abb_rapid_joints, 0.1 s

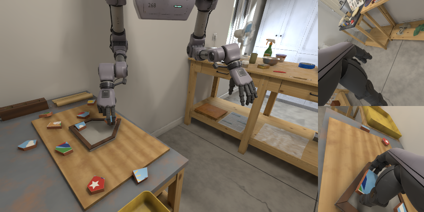R joints -37 1 118 -1 -44 2, 261 -277 68, 0 -1 -100, 100 -1 0, 58, tips 15 11 124, 24 83 125, 5 83 125, -12 43 56, -28 40 51. L joints -30 4 130 -9 -64 2, 307 320 161, -2 19 -98, -100 -2 1, 96, tips 15 12 123, 26 -105 124, 5 -106 125, -16 -106 122, -40 -102 103. Torso joints 709. Base. Camera 961 -200 485, -87 18 -46, 19 98 3
T_ROB_R: MoveAbsJ [-37.4,0.9,118.3,-0.5,-44.0,1.5], vmax, fine, tool0;
T_ROB_R: g_MoveTo 57.5;
T_ROB_R: Set_thumb [14.7,10.7,124.4];
T_ROB_R: Set_index [23.8,83.3,125.1];
T_ROB_R: Set_middle [5.0,83.2,125.1];
T_ROB_R: Set_ring [-11.8,43.5,55.6];
T_ROB_R: Set_little [-27.7,40.0,50.7];
T_ROB_L: MoveAbsJ [-29.9,3.9,130.0,-9.0,-64.3,1.9], vmax, fine, tool0;
T_ROB_L: g_MoveTo 96.0;
T_ROB_L: Set_thumb [15.0,12.0,123.1];
T_ROB_L: Set_index [25.9,-105.4,124.4];
T_ROB_L: Set_middle [5.0,-106.2,125.3];
T_ROB_L: Set_ring [-16.1,-106.3,121.7];
T_ROB_L: Set_little [-39.7,-102.0,103.2];
Set_torso [709.5];
Set_base [0.0,0.0,0.0];

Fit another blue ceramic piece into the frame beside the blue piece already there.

T_ROB_R: MoveAbsJ [-37.4,0.5,118.3,-0.6,-44.1,1.3], vmax, fine, tool0;
T_ROB_R: g_MoveTo 42.7;
T_ROB_R: Set_thumb [15.0,22.7,123.5];
T_ROB_R: Set_index [22.9,77.6,124.6];
T_ROB_R: Set_middle [5.0,76.5,124.0];
T_ROB_R: Set_ring [-11.6,43.6,55.6];
T_ROB_R: Set_little [-27.3,39.3,51.2];
T_ROB_L: MoveAbsJ [-30.1,4.4,130.0,-8.8,-64.2,2.2], vmax, fine, tool0;
Set_base [2.2,-44.1,-4.3];
